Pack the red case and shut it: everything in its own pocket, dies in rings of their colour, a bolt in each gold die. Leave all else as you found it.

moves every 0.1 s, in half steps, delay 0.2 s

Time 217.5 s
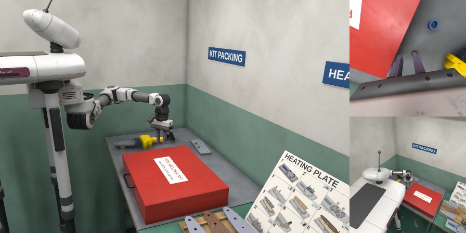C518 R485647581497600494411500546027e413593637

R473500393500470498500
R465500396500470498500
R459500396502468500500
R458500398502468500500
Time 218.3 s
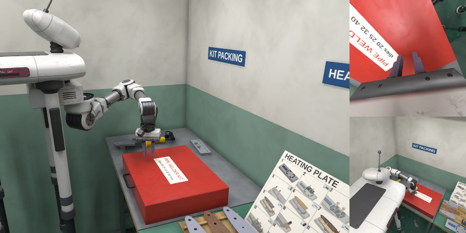C518 R471646538500600497400500504027e438582626

R448500403502468500500
R448500405502470500500e582470409
R450500407500470502500e576480403
R455506421500474502500e571512413
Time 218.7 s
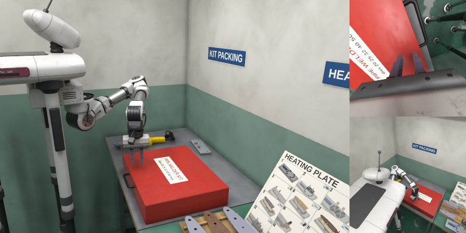C518 R460646518501600500402501481027e455575611

R468514440500480500500e558526432
R482514463500488500500e535520458
R493506484
hold
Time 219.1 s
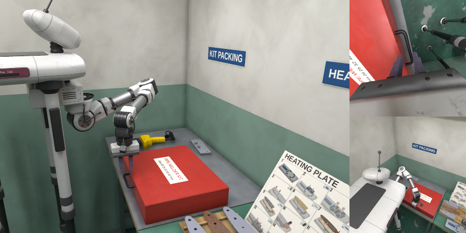C518 R452648504500600501406500465027e469575592

hold
hold
hold
R500502500498500500491
hold
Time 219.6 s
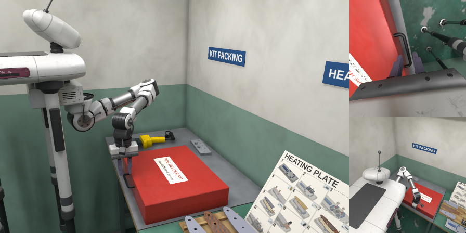C518 R451648503500600501407500464027e471575590

R500500500500500500500
hold
hold
hold
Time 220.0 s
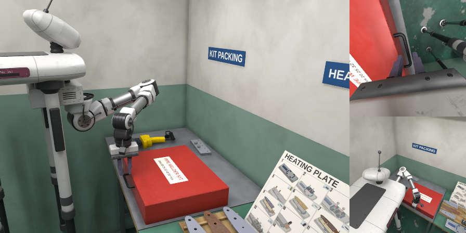C518 R451648503500600500407500464024e471576590

R500510502
R500528502
R498542502
R498548504
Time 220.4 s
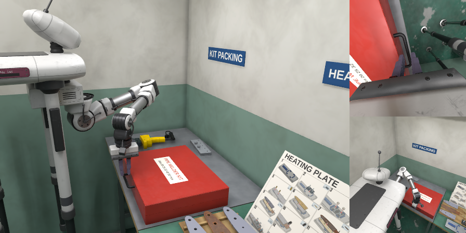C518 R451650503500600500407500464018e471576590

R500548504
R500542502
R500528502
R500514502
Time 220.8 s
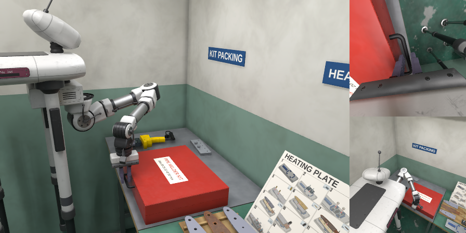C518 R451660504500600500407500464018e472580589

hold
R500500500
hold
R500498500500500500490
hold
R500500500
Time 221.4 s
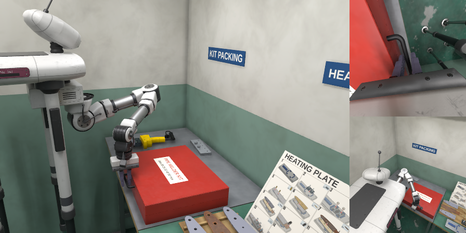C518 R451662504500600500407500464018e473582589

hold
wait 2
R500488500500502498497
R502466500502502496500
R508436501504502494500
